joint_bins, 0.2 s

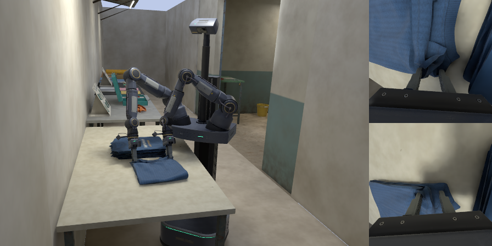R joints 26 50 6 106 2 6 21, 493 -248 30, 32 28 -90, -69 -59 -43, 40. L joints -66 76 -14 99 -41 34 47, 344 -85 31, 33 28 -90, -68 -59 -43, 40. Torso joints 591. Base. Camera 1922 617 706, -90 -35 -26, -37 93 4

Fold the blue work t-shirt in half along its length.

113 126 112 127 130 136 135 93 136 123 134 130 130 124 122 92 128 128 128 128
